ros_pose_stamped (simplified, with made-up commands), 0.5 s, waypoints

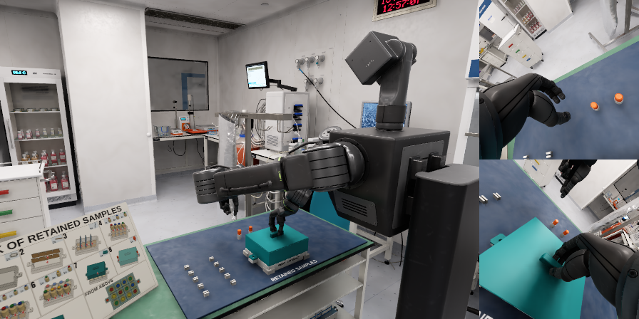R 410 50 1011, -4 -1 -100, 100 2 -4, 11, tips 12 28 105, 20 51 105, 5 51 106, -9 35 49, -18 35 44. L 593 144 1045, -8 -9 -99, -96 -26 10, 24, tips 12 -21 104, 20 -58 105, 5 -58 105, -8 -34 55, -18 -33 49. Base. Camera -328 695 1515, 82 -53 -22, -54 -84 1
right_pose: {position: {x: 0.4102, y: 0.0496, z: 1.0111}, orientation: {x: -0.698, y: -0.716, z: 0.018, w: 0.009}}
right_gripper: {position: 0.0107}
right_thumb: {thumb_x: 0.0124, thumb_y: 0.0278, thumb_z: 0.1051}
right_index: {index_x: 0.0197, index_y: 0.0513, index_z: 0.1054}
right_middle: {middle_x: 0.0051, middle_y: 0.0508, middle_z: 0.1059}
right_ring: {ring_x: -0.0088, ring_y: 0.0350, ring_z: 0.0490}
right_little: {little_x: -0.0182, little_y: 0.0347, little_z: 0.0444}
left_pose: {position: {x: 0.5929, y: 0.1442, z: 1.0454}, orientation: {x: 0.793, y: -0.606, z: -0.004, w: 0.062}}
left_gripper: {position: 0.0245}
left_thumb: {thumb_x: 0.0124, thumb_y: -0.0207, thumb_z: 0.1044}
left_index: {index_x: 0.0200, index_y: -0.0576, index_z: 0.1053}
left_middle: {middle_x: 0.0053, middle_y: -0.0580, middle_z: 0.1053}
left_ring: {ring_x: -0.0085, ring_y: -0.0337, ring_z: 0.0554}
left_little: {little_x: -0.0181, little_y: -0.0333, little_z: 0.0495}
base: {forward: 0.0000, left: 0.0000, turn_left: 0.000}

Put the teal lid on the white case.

right_pose: {position: {x: 0.4143, y: 0.0467, z: 1.0244}, orientation: {x: -0.698, y: -0.715, z: 0.018, w: 0.008}}
right_gripper: {position: 0.0188}
right_thumb: {thumb_x: 0.0122, thumb_y: 0.0222, thumb_z: 0.1053}
right_index: {index_x: 0.0197, index_y: 0.0571, index_z: 0.1054}
right_middle: {middle_x: 0.0051, middle_y: 0.0562, middle_z: 0.1060}
right_ring: {ring_x: -0.0089, ring_y: 0.0351, ring_z: 0.0488}
right_little: {little_x: -0.0179, little_y: 0.0347, little_z: 0.0444}
left_pose: {position: {x: 0.5938, y: 0.1437, z: 1.0452}, orientation: {x: 0.793, y: -0.606, z: -0.004, w: 0.062}}
left_gripper: {position: 0.0249}
left_thumb: {thumb_x: 0.0126, thumb_y: -0.0206, thumb_z: 0.1044}
left_middle: {middle_x: 0.0053, middle_y: -0.0582, middle_z: 0.1054}
left_little: {little_x: -0.0180, little_y: -0.0333, little_z: 0.0495}
